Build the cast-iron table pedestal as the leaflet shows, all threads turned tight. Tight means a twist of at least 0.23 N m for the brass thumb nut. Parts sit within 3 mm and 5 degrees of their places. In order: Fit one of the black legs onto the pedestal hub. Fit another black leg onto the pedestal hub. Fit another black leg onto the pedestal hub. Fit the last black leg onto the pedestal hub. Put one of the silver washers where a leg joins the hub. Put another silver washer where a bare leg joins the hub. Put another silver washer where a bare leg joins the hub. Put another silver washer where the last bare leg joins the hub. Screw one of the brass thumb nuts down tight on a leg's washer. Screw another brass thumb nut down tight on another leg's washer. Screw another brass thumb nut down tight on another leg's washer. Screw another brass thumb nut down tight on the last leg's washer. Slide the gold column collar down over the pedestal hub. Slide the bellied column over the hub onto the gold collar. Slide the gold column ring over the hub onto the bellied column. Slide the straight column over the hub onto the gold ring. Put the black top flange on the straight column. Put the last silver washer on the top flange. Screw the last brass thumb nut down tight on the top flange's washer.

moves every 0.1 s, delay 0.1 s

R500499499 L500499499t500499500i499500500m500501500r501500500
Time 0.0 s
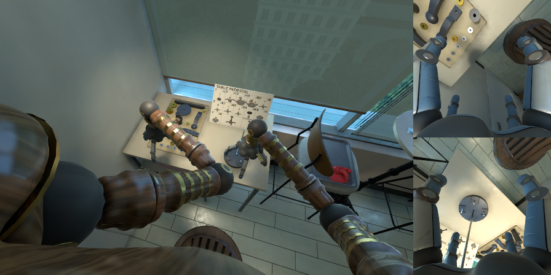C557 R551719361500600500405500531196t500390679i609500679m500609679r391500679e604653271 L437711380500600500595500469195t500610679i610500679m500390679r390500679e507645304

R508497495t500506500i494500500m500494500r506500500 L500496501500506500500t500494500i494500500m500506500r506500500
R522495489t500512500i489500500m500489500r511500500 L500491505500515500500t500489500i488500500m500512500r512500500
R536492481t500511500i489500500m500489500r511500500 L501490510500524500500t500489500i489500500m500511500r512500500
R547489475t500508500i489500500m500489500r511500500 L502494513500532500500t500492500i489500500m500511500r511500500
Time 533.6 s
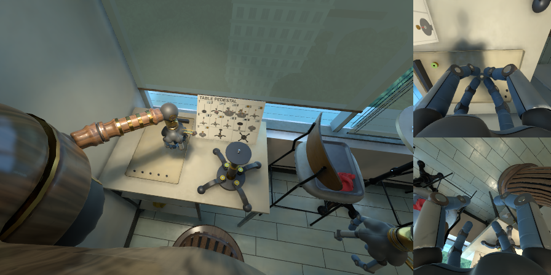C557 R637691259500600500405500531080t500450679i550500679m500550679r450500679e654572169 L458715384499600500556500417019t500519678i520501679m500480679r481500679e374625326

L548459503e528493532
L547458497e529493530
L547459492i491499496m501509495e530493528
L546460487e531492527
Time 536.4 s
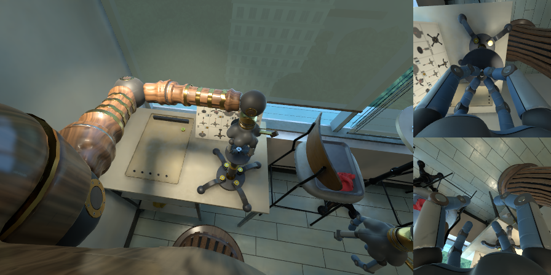C557 R637691259500600500405500531080t500450679i550500679m500550679r450500679e654572168 L534668348500600500556500417018t500519678i520500679m500481678r482501678e431604367

L498501499
L497501499
L497501498
L498500498
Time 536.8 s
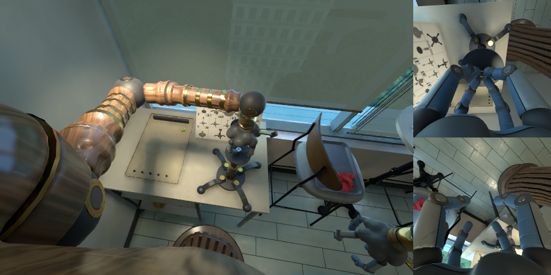C557 R637691259500600500405500531080t500450679i550500679m500550679r450500679e653572168 L533669348500600500556500417019t500519678i519500678m500481678r481500679e431605367

L499500498
L500501499
L500501500
hold
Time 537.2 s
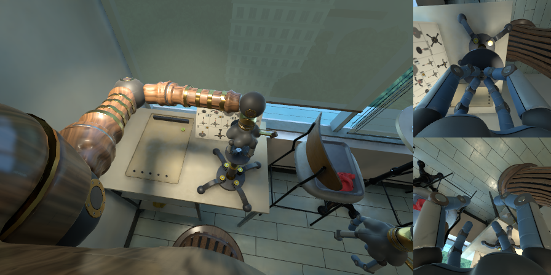C557 R637691259500600500405500531080t500450679i550500679m500550679r450500679e654572168 L534670348500600500556500417019t500519678i519500678m500481678r481500679e431605367

L498500501
L498502500
L498504499
L498505499
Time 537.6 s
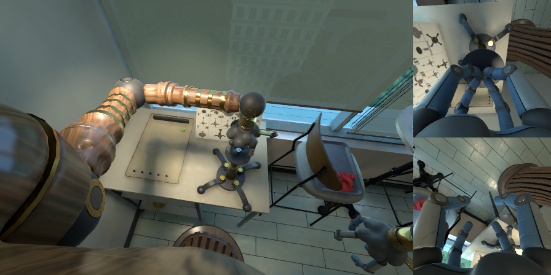C557 R637691259500600500405500531080t500450679i550500679m500550679r450500679e653572168 L534670348500600500556500417018t500519678i519500678m500481678r481500679e431605367

L498505499
L498504499
hold
Lt500496498i492501496m500508496r509499495
